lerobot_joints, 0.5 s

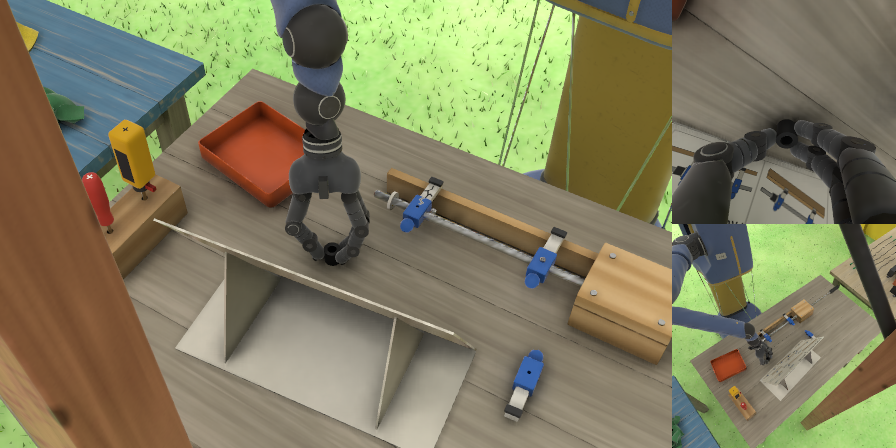R joints 103 32 -120 100 -50 0 27, 849 -104 30, 22 21 -95, -64 77 2, 19, tips 0 -20 177, 15 23 178, -15 19 178. Torso joints 680. Camera 1431 461 1043, -47 -44 -76, -65 76 -4
{"j1.pos": 103.4, "j2.pos": 32.2, "j3.pos": -119.8, "j4.pos": 99.7, "j5.pos": -49.8, "j6.pos": 0.3, "j7.pos": 27.3, "grip.pos": 12, "thumb_x.pos": 0.0, "thumb_y.pos": -20.3, "thumb_z.pos": 177.0, "index_x.pos": 15.2, "index_y.pos": 22.6, "index_z.pos": 178.1, "middle_x.pos": -15.2, "middle_y.pos": 19.4, "middle_z.pos": 177.8, "t1.pos": 680.2}

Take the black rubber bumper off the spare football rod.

{"j1.pos": 103.3, "j2.pos": 32.1, "j3.pos": -119.8, "j4.pos": 99.7, "j5.pos": -49.7, "j6.pos": 0.1, "j7.pos": 27.3, "grip.pos": 29, "thumb_x.pos": 0.0, "thumb_y.pos": -34.2, "thumb_z.pos": 177.0, "index_x.pos": 15.2, "index_y.pos": 34.4, "index_z.pos": 178.0, "middle_x.pos": -15.2, "middle_y.pos": 32.2, "middle_z.pos": 177.8, "t1.pos": 680.1}
